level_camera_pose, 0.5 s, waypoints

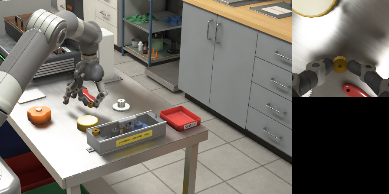R -198 873 1713, 1 100 0, -92 1 39, 21, tips 0 -24 176, 30 95 176, 0 21 178, -30 94 176. Camera 919, 1 44 90, 100 -2 0
R451718678501600500408501539021t500500500i500500500m500500500r500500500

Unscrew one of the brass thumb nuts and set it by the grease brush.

R449724679500600500408500540006t500508498m500487496
